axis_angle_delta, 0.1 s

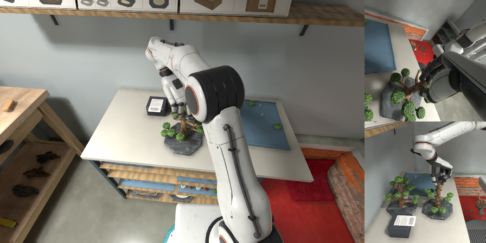R 561 171 224, 1 -1 -100, -77 -64 0, 17, tips 20 48 176, 34 86 178, 9 87 178, -14 58 84, -30 58 76. Base. Camera 20 161 786, 65 2 -76, 3 -100 0

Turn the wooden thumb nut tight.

position: 0.1 -0.2 0.0; rotation: 0.02 0.00 -1.00 24.6; gripper: 0.2; thumb: 0.3 1.0 -0.3; index: -0.1 -0.6 -0.2; middle: -0.1 -0.4 -0.1; ring: 0.0 0.1 -0.3; little: 0.0 0.1 -0.2
